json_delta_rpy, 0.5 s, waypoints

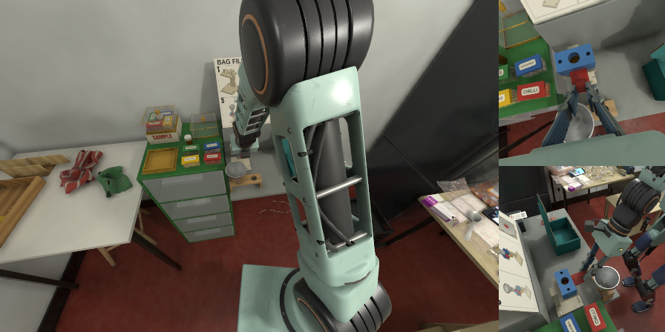R 544 213 166, 48 12 -87, 24 -97 0, 19. Camera -3 141 731, 65 5 -76, 7 -100 0

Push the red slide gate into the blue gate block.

{"arm": {"position": {"x": 11.5, "y": 3.2, "z": -0.5}, "rotation": {"roll": 0.0, "pitch": -0.4, "yaw": 0.0}, "grip": 0.08}}
